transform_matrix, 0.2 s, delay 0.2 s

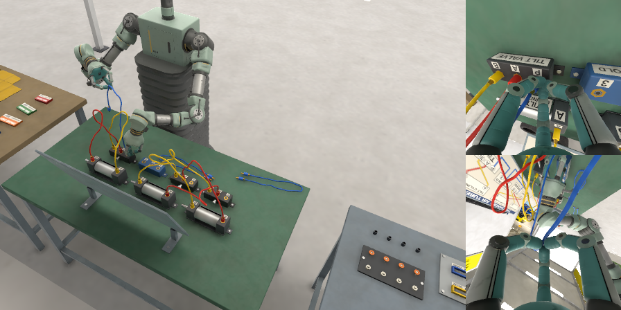R 466 -50 331, 35 87 -35, -93 37 0, 4, tips 0 -11 132, 9 5 133, -6 6 132. L 575 102 56, 19 -29 -94, -47 81 -34, 0, tips 0 5 145, 8 2 147, -4 -3 147. Base. Camera 1392 1015 1234, -64 -28 -71, -45 89 6
right matrix: -0.128 -0.929 0.347 0.466 -0.321 0.370 0.872 -0.050 -0.939 0.000 -0.345 0.331; gripper: 0.004; thumb: 0.000 -0.011 0.132; index: 0.009 0.005 0.133; middle: -0.006 0.006 0.132
left matrix: -0.862 -0.471 0.188 0.575 -0.507 0.812 -0.289 0.102 -0.017 -0.344 -0.939 0.056; gripper: 0.000; thumb: 0.000 0.005 0.145; index: 0.008 0.002 0.147; middle: -0.004 -0.003 0.147
base: 0.000 0.000 0.000

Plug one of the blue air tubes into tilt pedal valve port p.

right matrix: -0.128 -0.929 0.347 0.466 -0.319 0.370 0.872 -0.050 -0.939 0.001 -0.344 0.331; gripper: 0.000; thumb: 0.000 -0.007 0.130; index: 0.004 0.002 0.129; middle: -0.004 0.002 0.129
left matrix: -0.862 -0.472 0.187 0.575 -0.507 0.812 -0.289 0.102 -0.015 -0.344 -0.939 0.055; gripper: 0.040; thumb: 0.000 -0.019 0.127; index: -0.028 0.016 0.115; middle: 0.029 0.016 0.114
